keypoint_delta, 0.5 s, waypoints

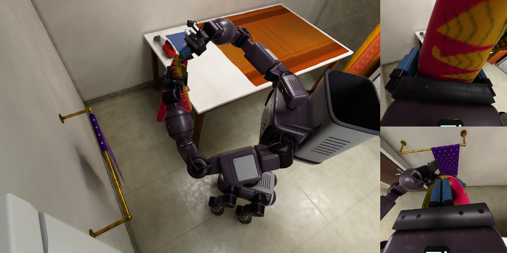R 7 622 850, -74 42 -52, -58 0 82, 2. L -22 756 861, 10 9 99, 99 1 -11, 94. Camera 2215, 5 81 58, 100 -7 0

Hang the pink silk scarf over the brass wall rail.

R501500500501500497496500505 L499499500495501500510503501
